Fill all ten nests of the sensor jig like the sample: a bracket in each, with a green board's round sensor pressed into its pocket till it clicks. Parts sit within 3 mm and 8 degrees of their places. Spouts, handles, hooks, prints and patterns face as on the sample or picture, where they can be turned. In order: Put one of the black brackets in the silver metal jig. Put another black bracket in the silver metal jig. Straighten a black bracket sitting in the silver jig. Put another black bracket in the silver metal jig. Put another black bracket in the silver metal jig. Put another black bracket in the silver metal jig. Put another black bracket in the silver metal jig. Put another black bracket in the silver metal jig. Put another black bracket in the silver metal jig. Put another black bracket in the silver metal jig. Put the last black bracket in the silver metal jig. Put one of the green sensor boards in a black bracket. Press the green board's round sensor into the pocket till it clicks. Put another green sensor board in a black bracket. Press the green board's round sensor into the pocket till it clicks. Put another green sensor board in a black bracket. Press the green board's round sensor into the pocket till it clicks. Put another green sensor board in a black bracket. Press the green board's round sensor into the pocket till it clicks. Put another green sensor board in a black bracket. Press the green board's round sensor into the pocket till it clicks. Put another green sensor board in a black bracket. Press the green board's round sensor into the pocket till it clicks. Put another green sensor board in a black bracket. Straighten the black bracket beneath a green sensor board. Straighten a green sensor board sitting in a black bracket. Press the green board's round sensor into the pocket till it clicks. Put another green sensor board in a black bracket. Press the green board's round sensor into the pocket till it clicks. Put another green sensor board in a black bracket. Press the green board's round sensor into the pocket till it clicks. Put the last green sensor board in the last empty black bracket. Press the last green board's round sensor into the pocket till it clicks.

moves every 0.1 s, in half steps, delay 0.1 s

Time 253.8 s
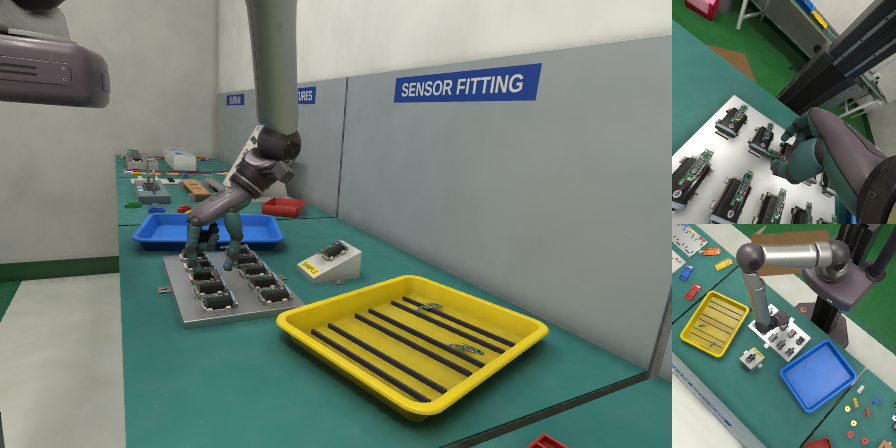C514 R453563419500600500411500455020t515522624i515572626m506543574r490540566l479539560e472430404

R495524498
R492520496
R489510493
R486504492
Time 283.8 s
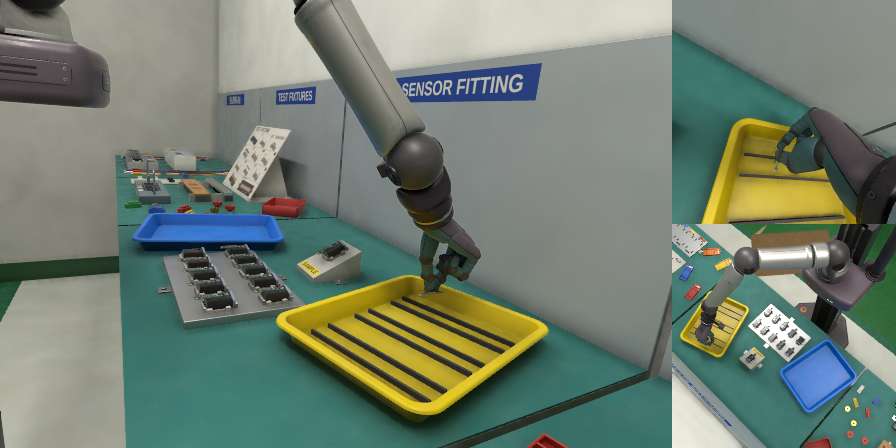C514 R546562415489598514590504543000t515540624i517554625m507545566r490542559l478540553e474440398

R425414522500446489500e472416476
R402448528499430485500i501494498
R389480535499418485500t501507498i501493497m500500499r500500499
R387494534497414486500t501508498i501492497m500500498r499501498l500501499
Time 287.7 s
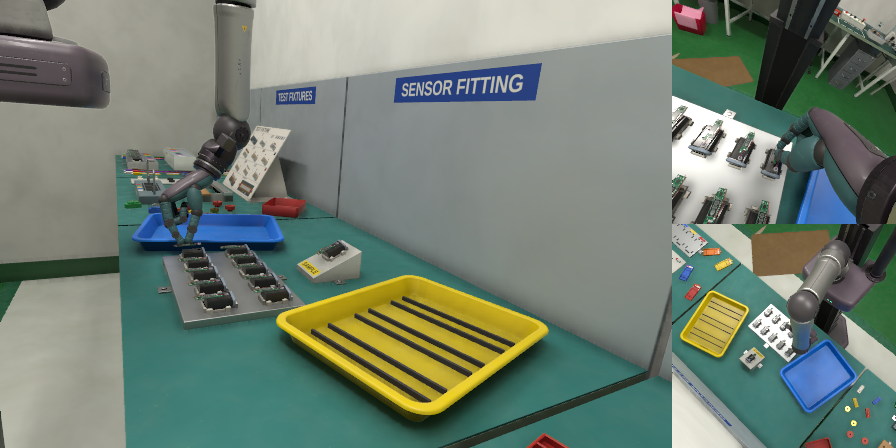C514 R431561450516597480408508463000t515540624i517554625m507544566r490542558l479541553e448422466

R497516499
R499514498
hold
Rm500500501r500500501
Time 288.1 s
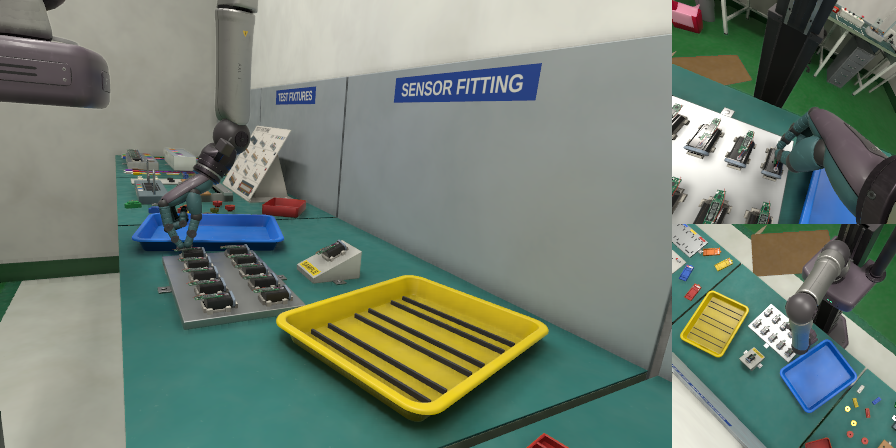C514 R430563450516597480407508464000t515540624i517554625m507544566r490542558l479541553e450425466

Rt500502499i499498499m500500502r500500502l500500502
Rt500497500i499503500r500500503l500500503
Rt500494500i499506500m500500507r500498506l500499503
Rt500493500i499506501
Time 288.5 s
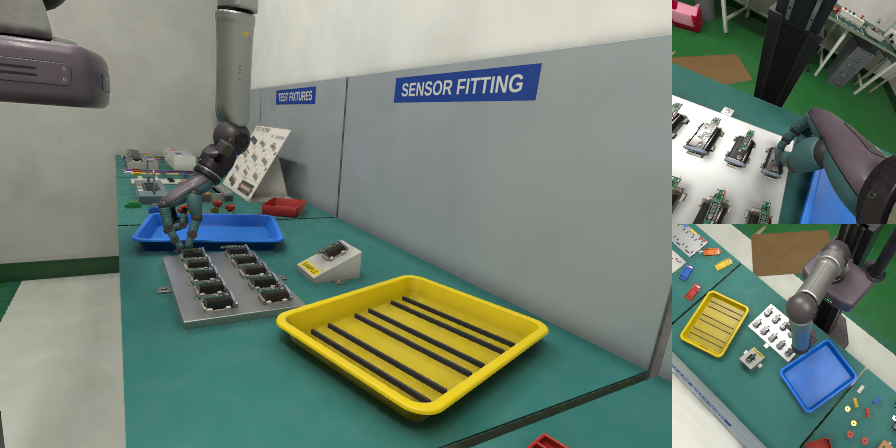C514 R430564450516597481407508464000t515538624i516557625m507544569r490541562l478540556e450425466

Rt500495500l500500502
R499498498t500493500i499506500r500500502l500500502
R499494498t500488500i499511500
R499490498t500490500
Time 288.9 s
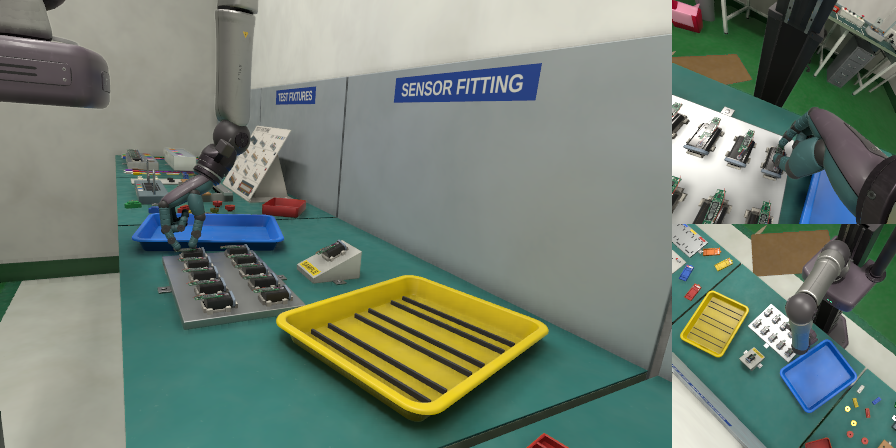C514 R430563450516597481407508464007t515531624i515563625m507544574r490540566l478540558e450425466

R499490496l501500501
Ri500502500
hold
Rl500499501
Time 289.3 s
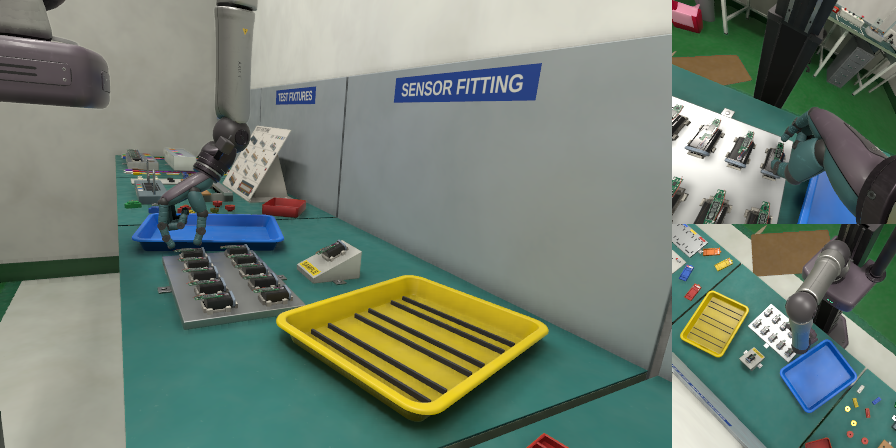C514 R430562450516597481407508464020t515522624i515571626m507544574r490540566l479539559e449423466

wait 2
R500498500500502506500
R503498501503502514500
R504498505503502520500
R506498504505502524500
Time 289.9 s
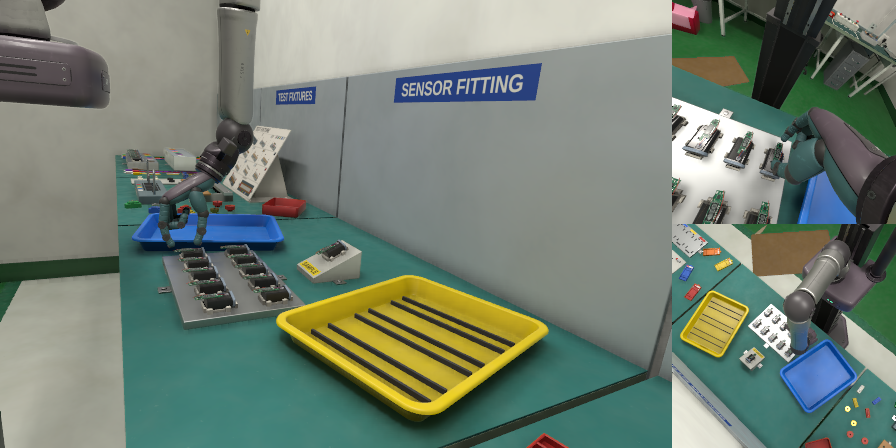C514 R430562450511598481406504465020t515522624i515571626m507544574r490540566l478539560e451424465

R504496505505502526500
R504498505505502526500
R503504503503500520500
R500510500502500512500e523524481
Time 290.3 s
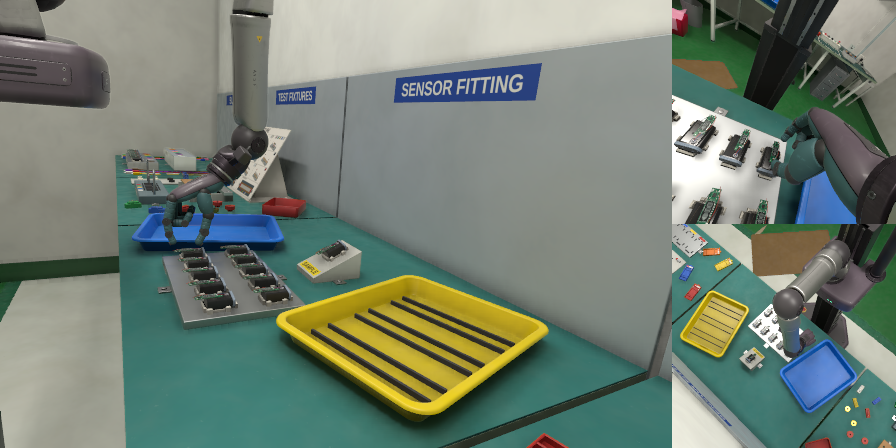C514 R431562452497599484406491466020t515522624i515571626m507544574r490540566l478539560e457427458

R499514498500500506500e520524484
R499514498e518522485
R499514498
hold
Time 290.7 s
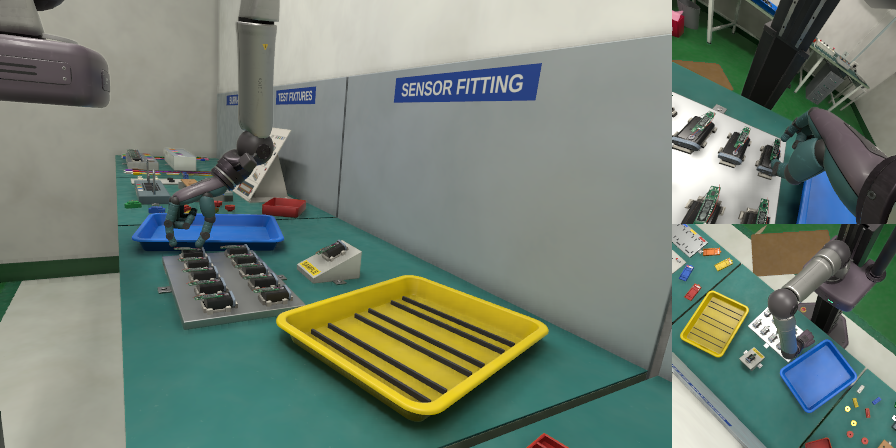C514 R431563452493598484407488466019t515524624i515571626m507544574r490540566l478539560e461431454

Rt500498501
hold
R497510497501500502500
Rt499496502
R496500495
R496484495
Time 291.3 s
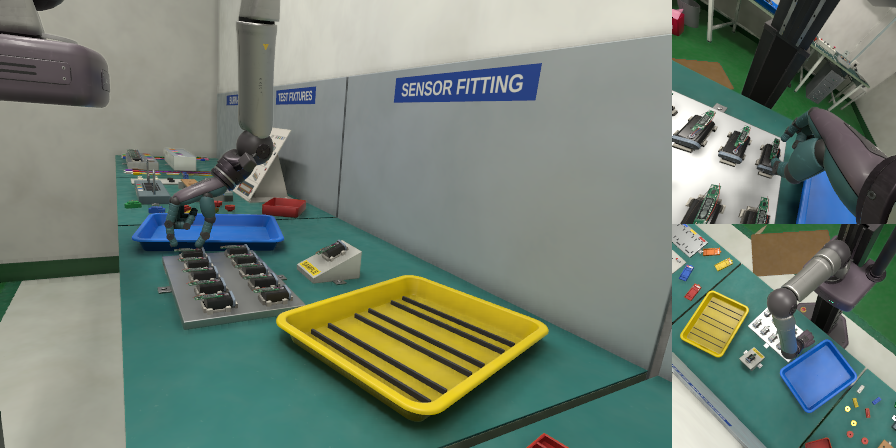C514 R431563452494599485407489466018t516524624i515571626m507544574r490540566l478539560e461430454

R491454493t498482500i500512500
R483416489t499477499i500518500
R459390477t500484499
R433386463t501494499e455390470
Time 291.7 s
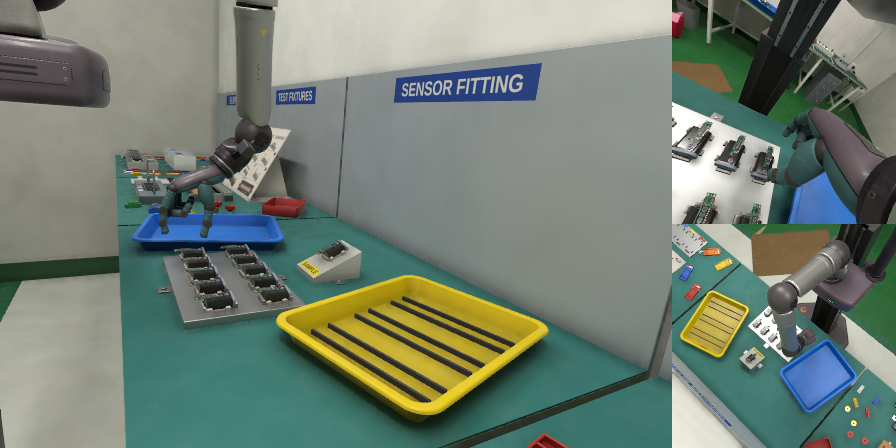C514 R428552451493599485407488466047t514503625i515587626m507544574r490540566l478539560e459420451

R419402455t501501500
R428428461
R451456471
R475478484
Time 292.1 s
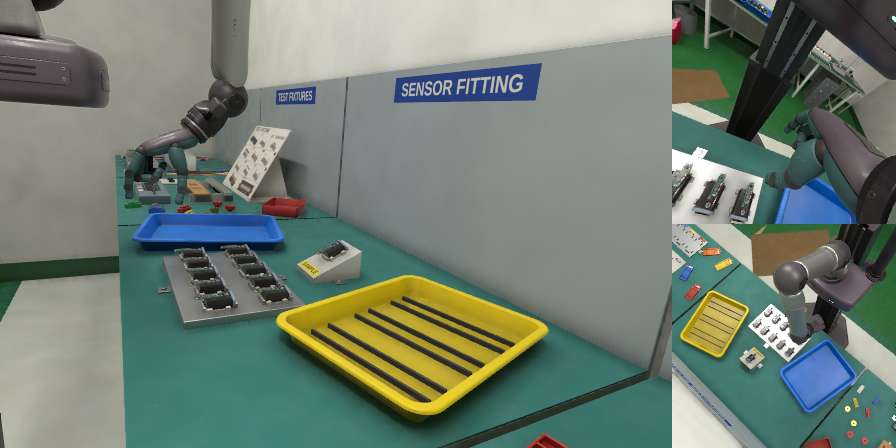C514 R417539445493599485407488466047t515504625i515589626m507544574r490540566l478539560e453407447

hold
hold
hold
hold
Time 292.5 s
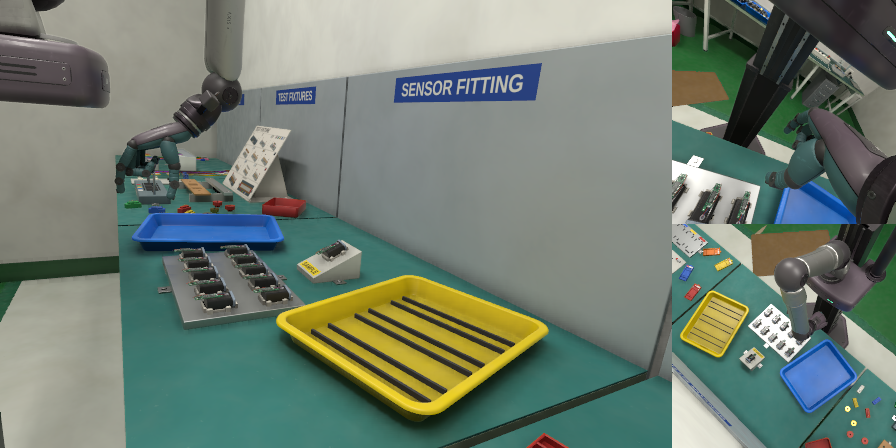C514 R415537444493599484407488466047t515504625i515589626m507544574r490540566l478539560e451405446

hold
hold
hold
hold
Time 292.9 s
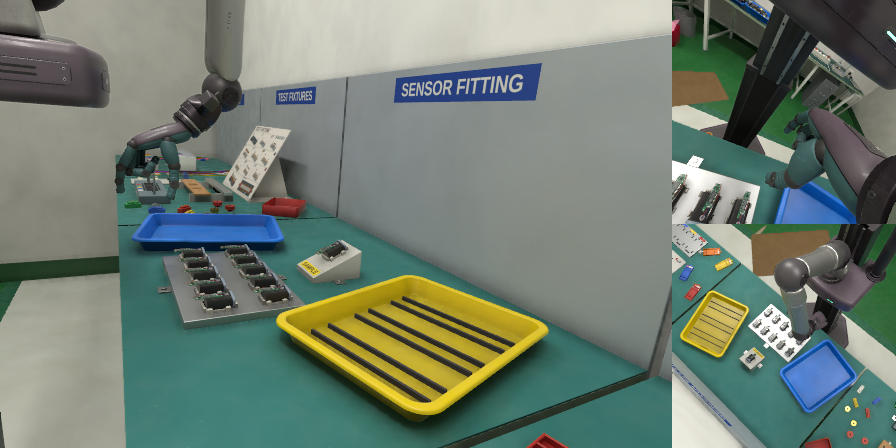C514 R415537444493598484407488466047t515504625i515589626m507544574r490540566l478539560e451405446

hold
hold
hold
hold
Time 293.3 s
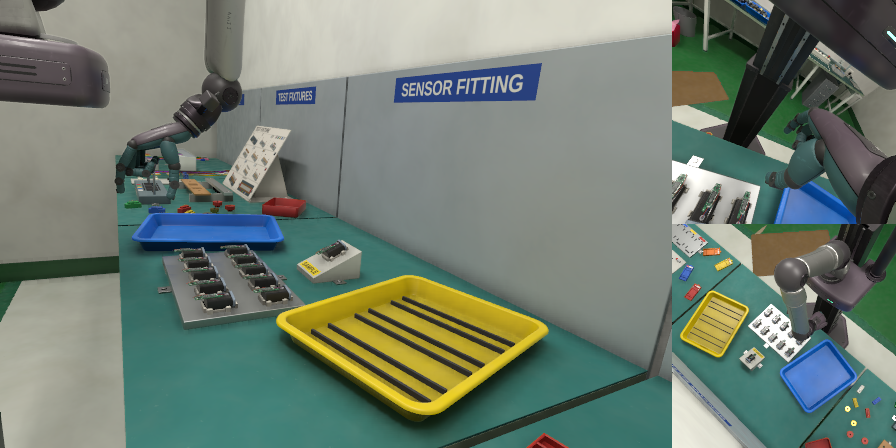C514 R415537444493598484407488466047t515504625i515589626m507544574r490540566l478539560e451405446

done
